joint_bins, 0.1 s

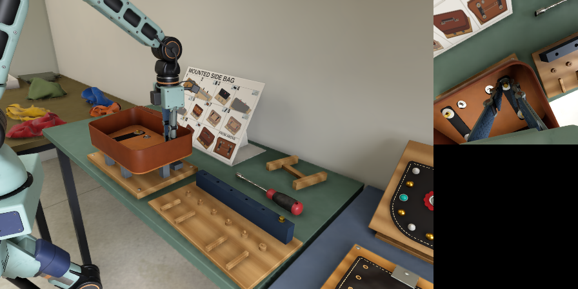R joints -8 20 5 107 -2 53 5, 471 93 105, -1 0 -100, 15 -99 0, 20. Torso joints 320. Base. Camera 276 -727 477, 36 84 -41, 92 -39 2

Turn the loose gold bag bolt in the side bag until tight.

134 128 136 128 125 128 89 37 128 128 128 128
